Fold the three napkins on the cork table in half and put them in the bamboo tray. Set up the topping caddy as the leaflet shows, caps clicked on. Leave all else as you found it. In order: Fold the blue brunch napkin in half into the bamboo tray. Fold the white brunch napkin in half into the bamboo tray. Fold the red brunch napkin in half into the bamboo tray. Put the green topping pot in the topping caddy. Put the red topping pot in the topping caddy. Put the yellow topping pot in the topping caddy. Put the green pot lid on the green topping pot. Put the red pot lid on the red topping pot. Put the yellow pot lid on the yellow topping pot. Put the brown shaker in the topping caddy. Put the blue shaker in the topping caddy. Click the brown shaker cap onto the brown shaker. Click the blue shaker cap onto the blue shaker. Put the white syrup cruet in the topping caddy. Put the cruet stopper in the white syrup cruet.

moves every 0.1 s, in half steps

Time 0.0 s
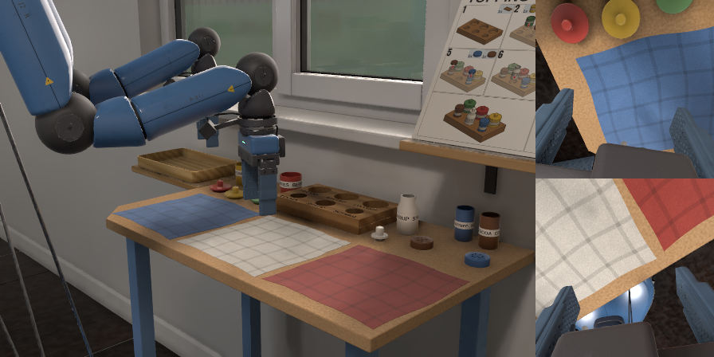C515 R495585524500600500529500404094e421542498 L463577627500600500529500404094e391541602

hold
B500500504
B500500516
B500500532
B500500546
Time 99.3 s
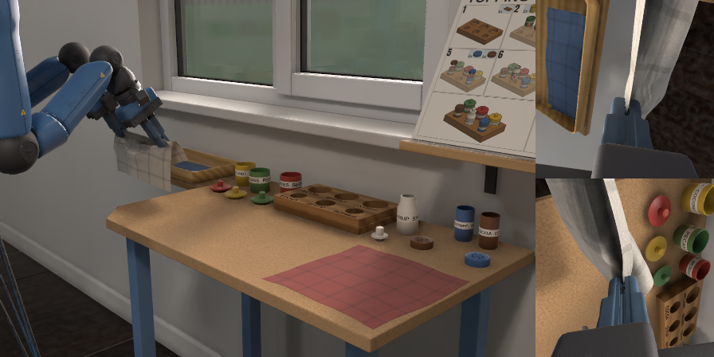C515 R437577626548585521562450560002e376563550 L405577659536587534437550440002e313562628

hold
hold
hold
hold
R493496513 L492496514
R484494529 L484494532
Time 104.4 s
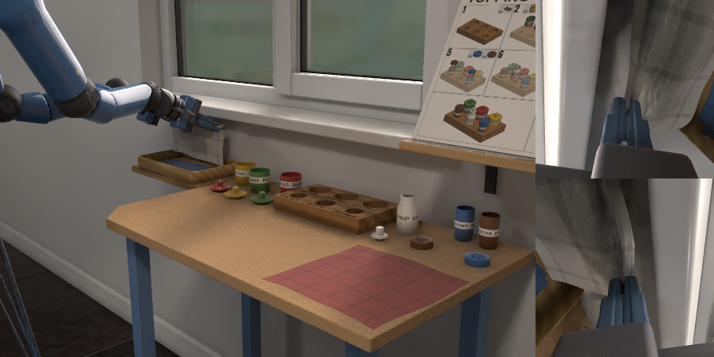C515 R463581704575546547534412533002e393544601 L431581738565547560466588468002e332554652

R506506500499502501500 L504506498
R510512501497502503500 L507512498497500503500
R510518498496502507500 L508518500496500507500
R507524496493502510500 L506522497495500509500
R501526490490502510500 L500522492490500510500
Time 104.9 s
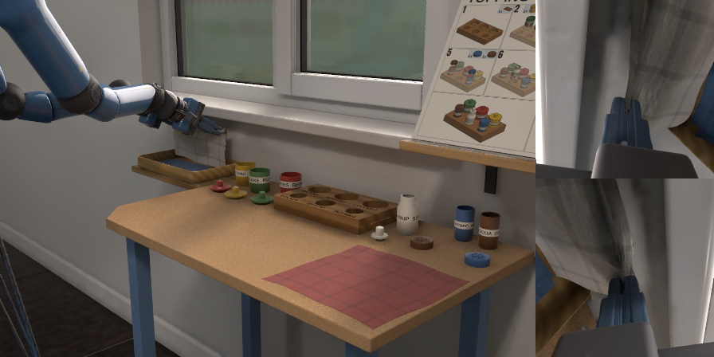C515 R464584704574550545538414534002e395542603 L432584739563551559463586466002e334553653

R493524487489500512500 L493522487489500512500
R485524483489500512500 L485522483489500512500
R485522481489502512500 L483522481489498512500
R484522482489502512500 L483520483488498513500
R484522482488500513500 L484520485488500513500
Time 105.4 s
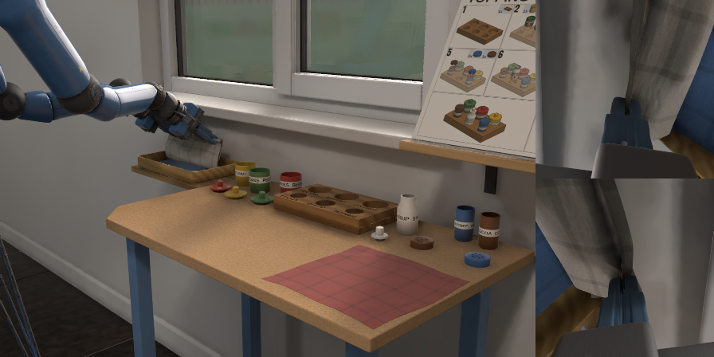C515 R461591700567563539547423543002e395542603 L428591735556564553453577456002e334553653

R484524482488500513500 L485520483489500512500
R484522482486502512500 L484522482489500512500
R484522482488502510500 L484522482489500514500
R484522482489500512500 L484520485489500514500
R484522482488500513500 L487520485489500512500
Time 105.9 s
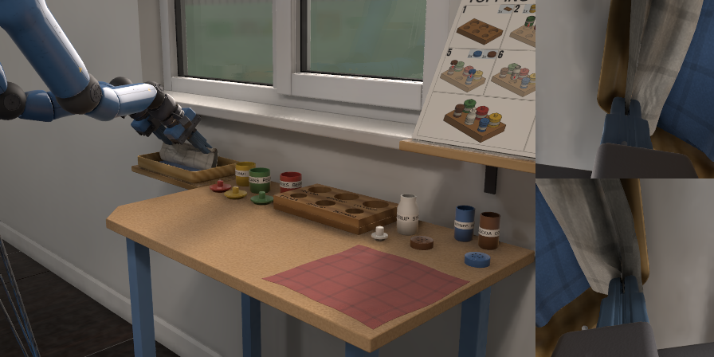C515 R456597696560574532555434551002e395542603 L424597731548575545445566449002e334552653

R484522482488500513500 L487522485489500512500
R484522482489500512500 L487522485489500512500
R484522482489500512500 L487520485489500512500
R484522482488502513500 L486520486488500513500
R485520483488502513500 L486520486488500513500
